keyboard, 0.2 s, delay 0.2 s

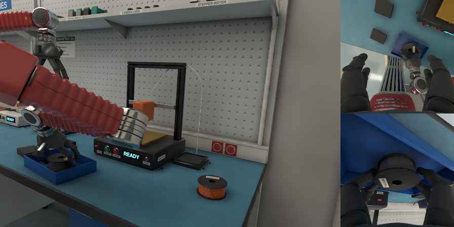R -408 336 836, 5 87 50, -100 0 9, 86, tips 19 -52 147, 18 50 146, -18 51 147, -18 -53 146. L -488 42 902, 0 100 0, 98 0 -21, 126, tips 18 74 147, 18 -74 147, -18 -74 147, -18 74 147. Camera 1226, 1 15 99, 100 -6 0

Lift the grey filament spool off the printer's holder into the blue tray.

R> z2 index 0 1 -1 middle 0 1 -1 ring 0 -1 -1
